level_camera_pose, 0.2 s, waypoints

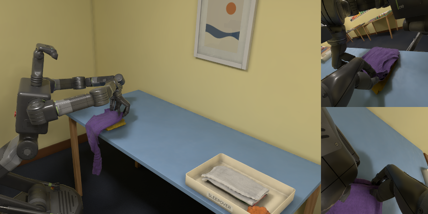R -233 880 1887, -19 97 -16, 96 22 18, 4, tips 11 31 124, 21 49 125, 3 51 126, -13 51 122, -28 52 110. L -321 879 1982, -20 97 -16, -8 15 99, 1, tips 17 -45 123, 17 -62 127, 4 -61 124, -13 -55 122, -28 -57 110. Base. Camera 1721, 1 40 92, 100 -3 0
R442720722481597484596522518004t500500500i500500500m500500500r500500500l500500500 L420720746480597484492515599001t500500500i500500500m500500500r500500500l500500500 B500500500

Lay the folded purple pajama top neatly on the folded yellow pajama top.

R442720722482597485596521518032t504492500i500521500m501520499r501519499l500519499 L420720746481597484492515599033t498523501i505492497m500491501r500486500l501486499
